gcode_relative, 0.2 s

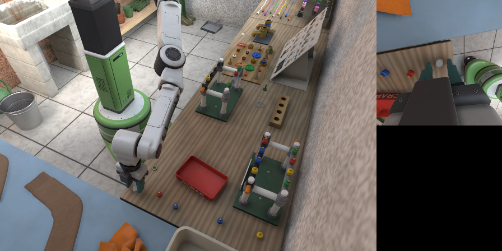R 536 -639 29, -1 -7 -100, -100 0 1, 39. Base. Camera 896 -963 837, -29 61 -74, 90 43 1

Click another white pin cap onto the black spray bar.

G91 G1 X-0.2 Y-0.8 Z-9.0
